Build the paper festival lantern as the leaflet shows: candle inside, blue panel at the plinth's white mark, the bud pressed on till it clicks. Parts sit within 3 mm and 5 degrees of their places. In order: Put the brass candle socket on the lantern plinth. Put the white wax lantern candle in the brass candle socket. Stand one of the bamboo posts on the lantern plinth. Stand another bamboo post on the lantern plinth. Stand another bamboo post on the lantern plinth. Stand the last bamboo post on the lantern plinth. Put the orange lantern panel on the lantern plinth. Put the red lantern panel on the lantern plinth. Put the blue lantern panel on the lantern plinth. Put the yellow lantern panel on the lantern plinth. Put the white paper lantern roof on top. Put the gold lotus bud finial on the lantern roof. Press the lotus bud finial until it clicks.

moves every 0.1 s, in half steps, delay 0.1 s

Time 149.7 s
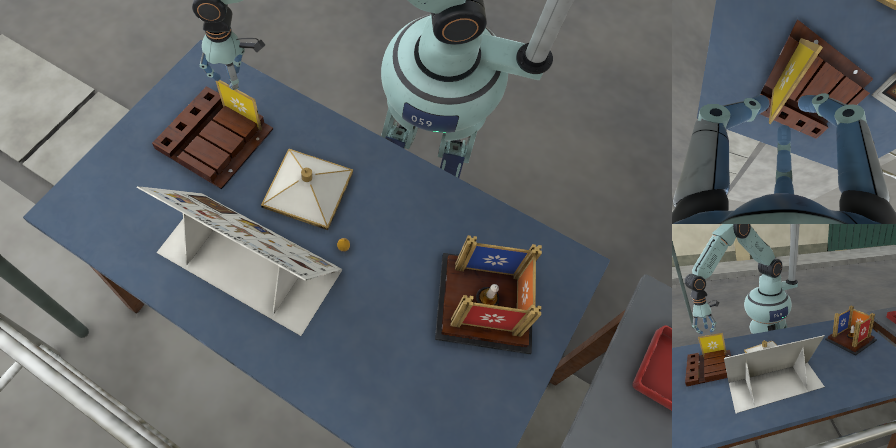C563 R432806509499600500444500417040t500472647i524514647m476514647e502690506

R498522494503500498500
R498532494505500496500t500505500i496498500m504498500
R499536496t500505500i496497500m504498500
R500534497503502500500t500503499i497498499m503498499
R500526500t500511496i487492494m514492494
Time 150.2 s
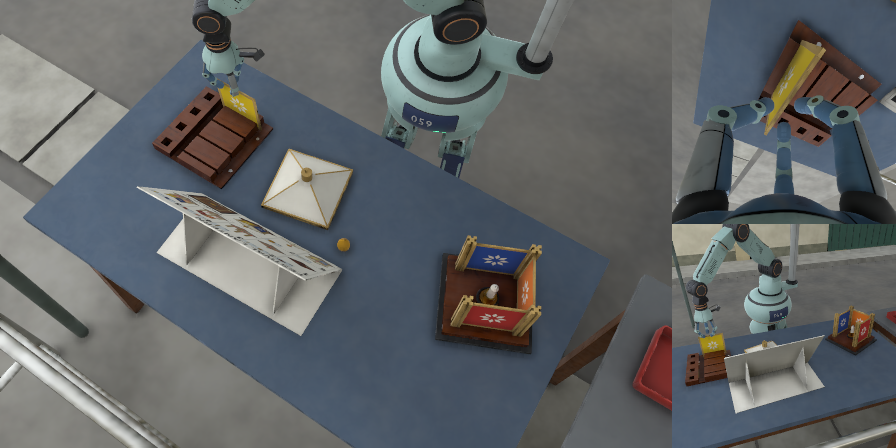C563 R432814508501600503444503417026t500480646i518510646m482511646e498694504

R500518500500500500500t500504499i495497498m505497498
R500512500t500509496i488493494m512493494
Rt500495502i505503503m495503503
hold
Rt500493503i508505504m491505504
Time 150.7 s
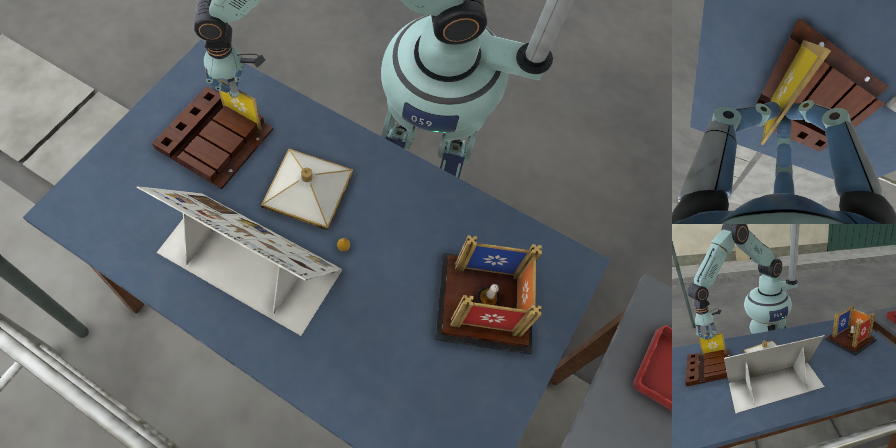C563 R432817508501600503444503417012t500484645i511506644m489506644e497696504

Rt500498501i504502502m496502502
Rt500504501i497498501m503498501
Rt500505500m504498500
Rt500506500i495497500m505497500
Rt500506500i495497500m505497500
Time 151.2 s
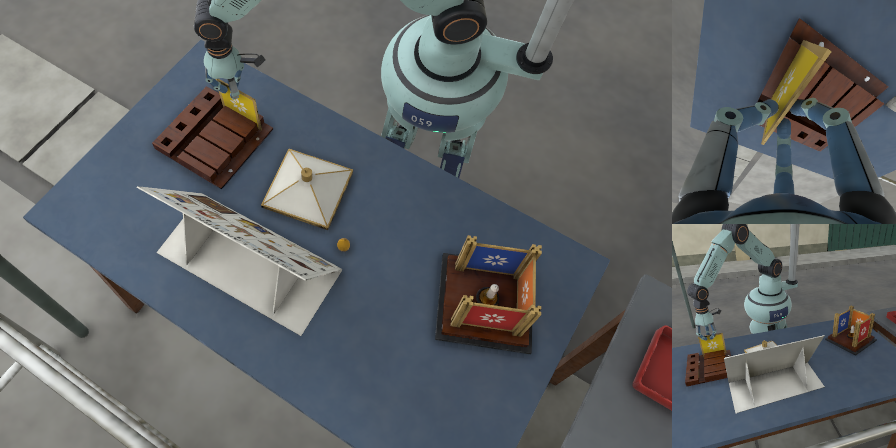C563 R432816508501600503444503417014t500485647i513507647m487507647e497696504

Rt500505500i495497500m505497500
Rt500506500i495497500m505497500
Rt500500499i499499499m506497499
Rt500500499m506496499
Rt500512494i487492492m512492492
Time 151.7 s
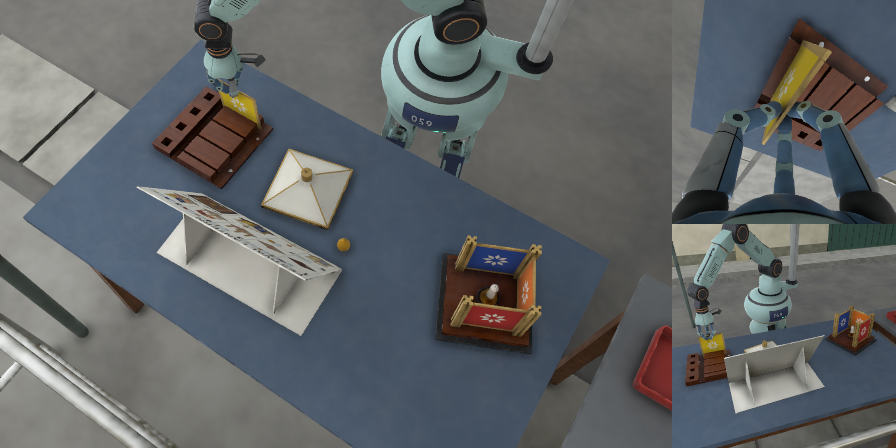C563 R432816508501600503444503417005t500487647i509506647m493505648e497696504

Rt500522488i476486483m520487484
Rt500528482i470482475m527483475
Ri471482475
Rm526482475
Rt500525483m527483474
Rt500525484
R500496500m527483475
R500476500
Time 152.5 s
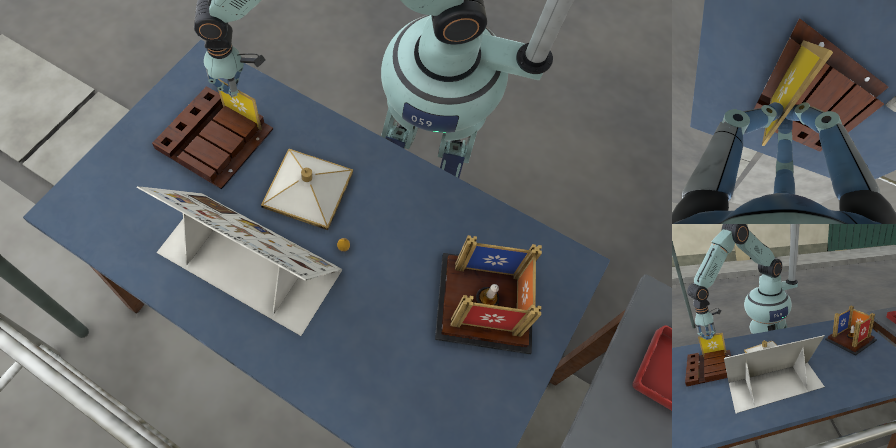C563 R432816508501600503444504417000t500491646i505505645m495505646e497696504

R502454499
R512438489
R526432475500496500500
R553438450500488500500
R576448425500482500500
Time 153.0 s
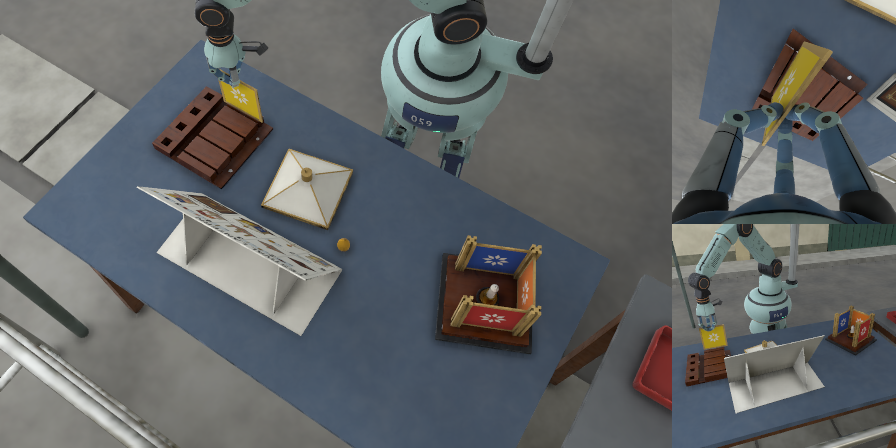C563 R436802504501600503446503416000t500491646i505505645m495505646e504688503

R588458414500472497500
R591464411500462497500
R592468410499458498500
R594470409499456498500
R592472410499454498500
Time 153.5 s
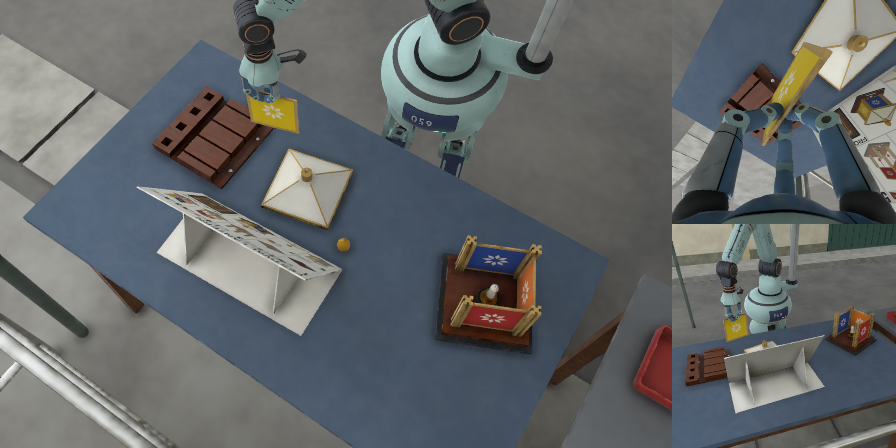C563 R460791481499600504474503403000t500491646i505505645m495504646e525675495

R593474407498454497500
R591474408498454497500
R591474408499454498500
R596474408499454498500
R594476409498456497500
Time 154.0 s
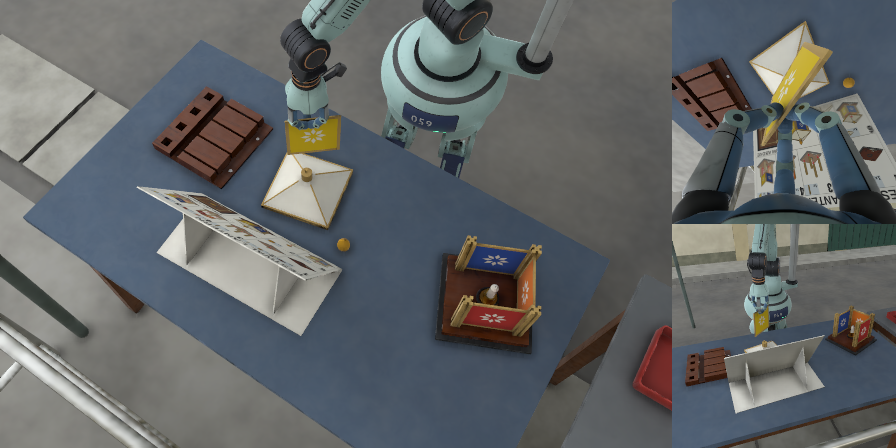C563 R486784456498600503517504402000t500491646i505505645m495504646e544669492

R591476408498456497500
R593474407498454497500
R591474408498454497500
R591474408498456497500
R594474406500454497500
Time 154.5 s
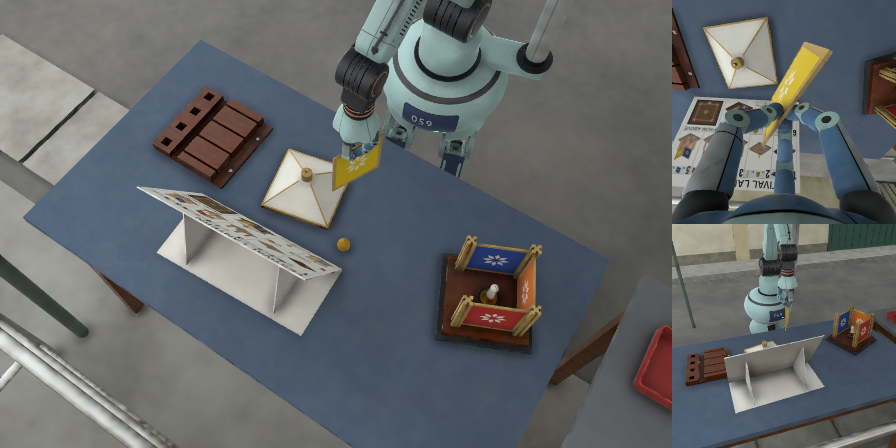C563 R514776429498600501559502420000t500491646i505505645m495504646e555667491

R594476406500454497500
R593474404498454497500
R593474407498454497500
R594476406498454497500
R594478406499456496500
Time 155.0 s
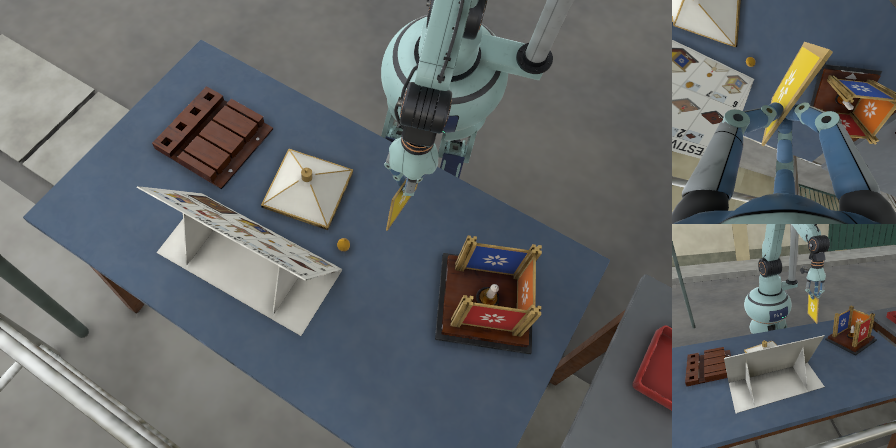C563 R537770407498600501585502448000t500491646i505505645m495504646e558669484

R595480403500456497500
R594482406499460498500
R589488412498470497500
R580496420498480497500
R563508435499488498500
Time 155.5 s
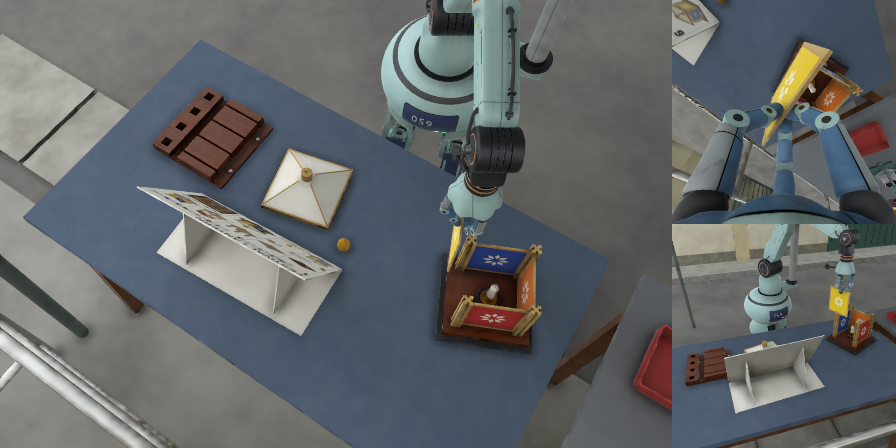C563 R562765383499600501598501480000t500491646i505505645m495504646e563676468

R547518452
R526524475
R510522493
R500512500
hold
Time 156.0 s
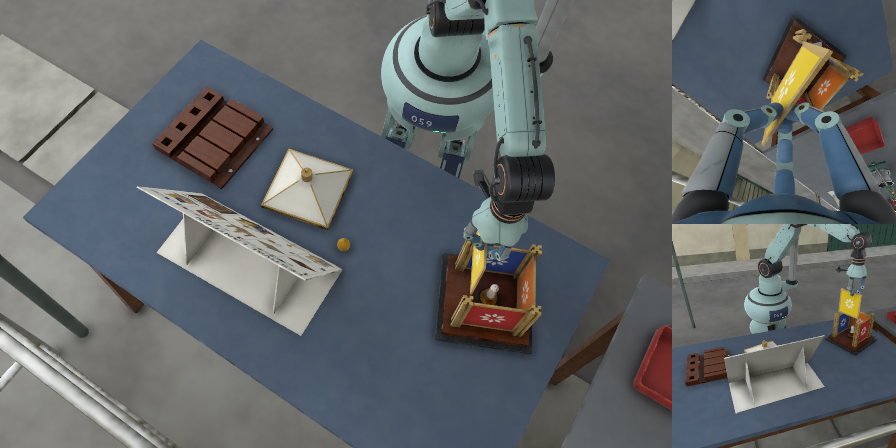C563 R571770374500600500599500483000t500491646i505505645m495504646e567682458

hold
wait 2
R500502503498500501500
R500504503497500502500
R501504504494498502500
R501506504
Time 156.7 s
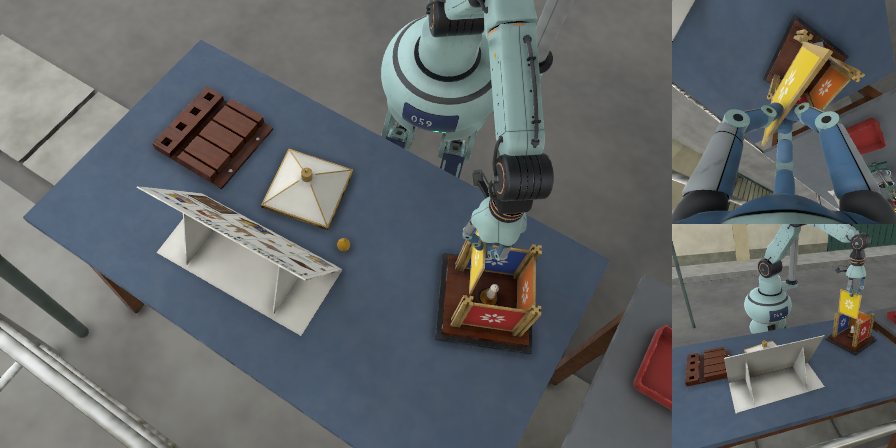C563 R571770375499600498599501484000t500491646i505505645m495504646e567681460

R501506502498500501500
R500506500
R500504500
R500502500
hold
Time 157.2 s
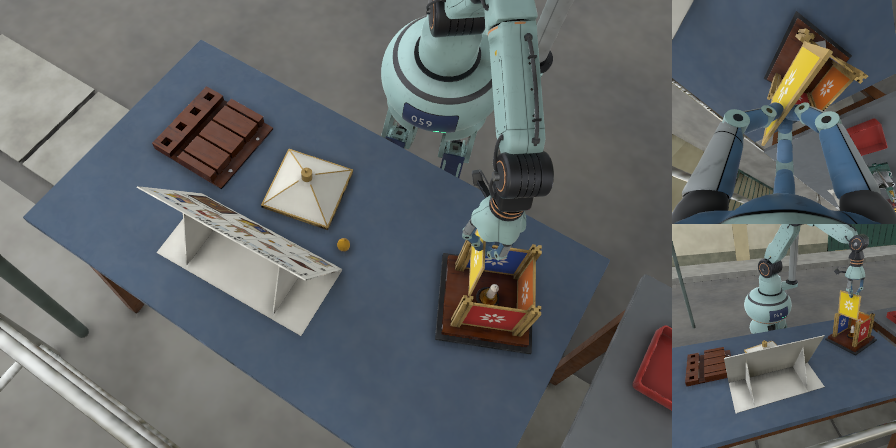C563 R571772375498600497599501484000t500491646i505505645m495504646e567681460

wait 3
R500502500
R501504502
R501506502
R500506500
R498506501
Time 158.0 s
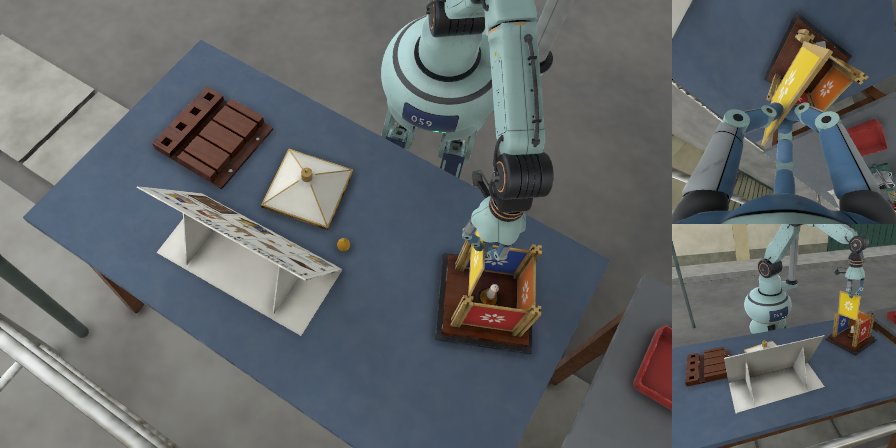C563 R571772375498600497599501484000t500491646i505505645m495504646e567681460

R500506503
R501508502
R500510500
hold
hold
